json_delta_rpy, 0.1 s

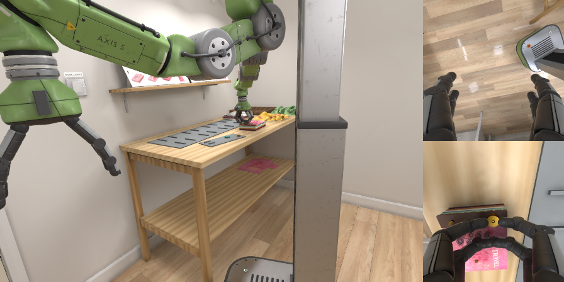R 234 -721 38, -3 -10 -99, 94 -34 0, 13, tips 18 -15 130, 18 15 131, -18 5 129, -18 -5 130. L 291 509 194, 0 0 -100, -56 -83 0, 126, tips 18 74 147, 18 -74 147, -18 -74 147, -18 74 147. Base. Camera -43 743 324, 32 -91 -25, -95 -31 -7

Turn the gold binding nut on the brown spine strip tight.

{"right": {"position": {"x": -0.2, "y": 0.6, "z": 0.4}, "rotation": {"roll": 0.0, "pitch": 0.0, "yaw": -2.6}, "grip": 0.00}}
